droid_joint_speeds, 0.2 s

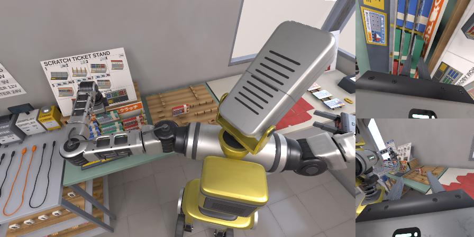R joints -10 130 -52 107 40 97 31, 291 -355 295, 30 95 0, 95 -30 0, 60. L joints 90 115 -84 98 88 -85 -76, 246 624 190, 18 10 -98, 84 50 21, 17. Torso joints 454. Base. Camera -286 97 852, 64 16 -75, 20 -98 -3

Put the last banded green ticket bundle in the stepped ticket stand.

[0.00, 0.01, 0.00, 0.00, 0.00, 0.00, 0.00, 0.45, 0.01, 0.02, -0.03, 0.01, 0.00, 0.02, 0.00, 1.00, -0.003, 0.000, 0.000, 0.00]
